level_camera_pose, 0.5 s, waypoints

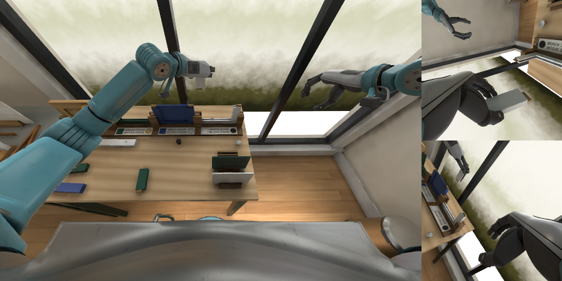R 336 312 372, -8 98 19, -37 -20 91, 43, tips 15 18 124, 23 76 125, 6 76 125. L -39 304 522, 0 53 85, -100 1 0, 32, tips 14 -21 124, 23 -69 125, 7 -67 125. Base. Head 0 56. Camera 632, 0 83 56, 100 0 0
R584578343492598519463480591043t500500500i500500500m500500500 L490576381500553585400501500032t500500500i500500500m500500500 B500500500 E500500

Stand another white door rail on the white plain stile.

L491612381501554584400501500017t501488498i499507498m500504499
